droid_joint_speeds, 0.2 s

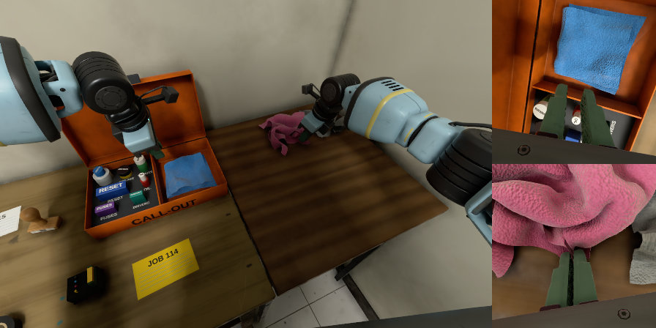R joints 101 26 -78 48 80 -68 -17, 712 -250 822, 25 17 -95, 61 -79 1, 3. L joints 128 36 -106 97 85 -69 -12, 585 166 933, 27 -6 -96, -93 -28 -24, 16. Torso joints 404. Base. Head -6 49. Camera 193 -8 1306, 66 -7 -75, -10 -100 0

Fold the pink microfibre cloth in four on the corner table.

[0.07, 0.30, 0.02, 0.53, -0.01, -0.24, 0.23, 0.97, 0.00, 0.00, 0.00, -0.01, 0.00, 0.00, 0.00, 0.85, 0.000, 0.000, 0.000, 0.00, 0.00, 0.00]
